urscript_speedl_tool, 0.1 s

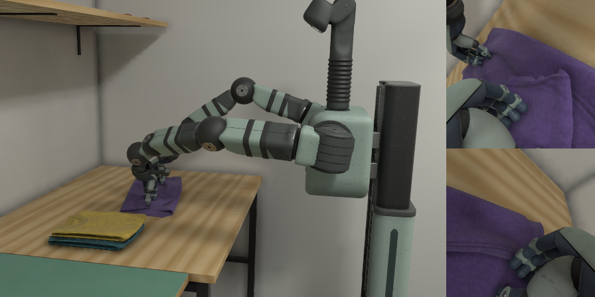R -234 483 1728, -1 100 1, -75 -1 66, 22, tips 13 22 105, 18 57 105, 3 56 105, -11 57 102. L -226 479 1486, 0 100 1, -7 1 -100, 45, tips 13 -11 104, 18 -69 105, 3 -68 105, -11 -69 102. Base. Camera 497, 0 20 98, 100 -2 0

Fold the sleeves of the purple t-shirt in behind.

speedl(in_tool([0.000, 0.000, 0.000, 0.00, 0.00, 0.00]), a=5) # right
rq_move(185) # right
set_thumb([0.000, 0.000, 0.000]) # right
set_index([0.000, 0.000, 0.000]) # right
set_middle([0.000, 0.000, 0.000]) # right
set_ring([0.000, 0.000, 0.000]) # right
speedl(in_tool([0.000, 0.000, 0.000, 0.00, 0.00, 0.00]), a=5) # left
rq_move(114) # left
set_thumb([0.000, 0.000, 0.000]) # left
set_index([0.000, 0.000, 0.000]) # left
set_middle([0.011, 0.004, -0.001]) # left
set_ring([0.000, 0.000, 0.000]) # left
set_base([0.000, 0.000, 0.00])
